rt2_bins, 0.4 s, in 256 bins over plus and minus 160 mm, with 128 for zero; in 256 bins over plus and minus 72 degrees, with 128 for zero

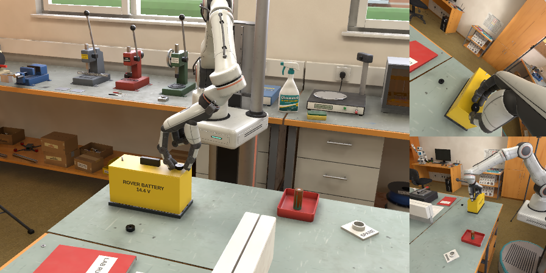R 602 219 156, 0 1 -100, 24 -97 -1, 25, tips 22 44 176, 34 90 178, 9 91 178, -14 57 84, -31 57 77. Base. Camera 1650 928 686, -81 -48 -33, -52 85 2

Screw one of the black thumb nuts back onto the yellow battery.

0 127 128 128 128 128 203 207 128 128 128 128 128 128 128 128 128 128 129 131 128 128 129 128 128 128
